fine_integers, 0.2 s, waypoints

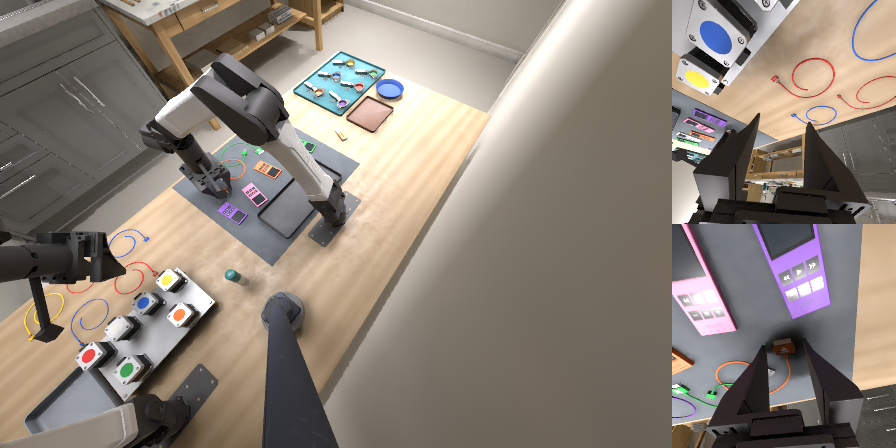R 403 -158 815, 12 0 -99, 11 99 2, 48. L 367 165 911, 22 -34 -91, 82 57 -1, 60. Camera -124 -49 1423, 25 -34 -91, -81 -59 0
40346,-15778,81545,1709,30191,129,4800,36741,16499,91097,12726,24531,-2838,6000

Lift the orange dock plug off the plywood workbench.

40268,-15969,81469,1692,30195,128,1481,36747,16492,91095,12728,24532,-2839,6000
